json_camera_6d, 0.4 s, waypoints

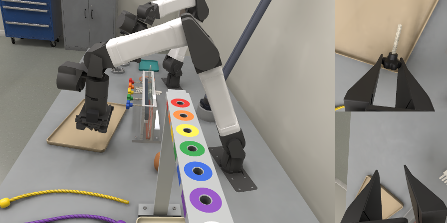R -225 -218 1148, -53 78 33, 68 15 72, 42. L -213 48 809, -19 83 53, 98 15 11, 28. Camera 510, 11 -87 -48
{"right": {"position": [-0.225, -0.218, 1.148], "rotation": [-0.518, -0.602, 0.608, 0.675, 0.148, 0.722], "gripper": 0.042}, "left": {"position": [-0.213, 0.048, 0.809], "rotation": [-0.014, -0.540, 0.842, 0.982, 0.152, 0.113], "gripper": 0.028}}

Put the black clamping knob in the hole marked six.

{"right": {"position": [-0.225, -0.218, 1.148], "rotation": [-0.518, -0.602, 0.608, 0.675, 0.148, 0.722], "gripper": 0.042}, "left": {"position": [-0.208, 0.040, 0.815], "rotation": [0.253, -0.568, 0.783, 0.952, 0.292, -0.096], "gripper": 0.018}}
